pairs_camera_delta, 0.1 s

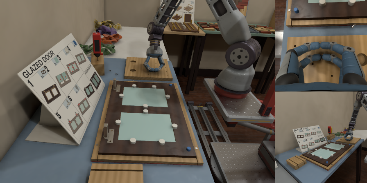R 91 -112 1149, -5 100 -7, -100 -5 -3, 0, tips 18 -9 130, 18 6 130, -18 11 130, -18 -9 130. Base. Camera 1356, 5 -85 -53

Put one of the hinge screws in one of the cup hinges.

position x=+0 y=+0 z=+0 grip=+18 thumb thumb_x=+0 thumb_y=-9 thumb_z=+1 index index_x=+0 index_y=+11 index_z=+1 middle middle_x=+0 middle_y=+7 middle_z=+0 ring ring_x=+0 ring_y=-8 ring_z=+0 | base forward=+0 left=+0 turn_left=+0.0
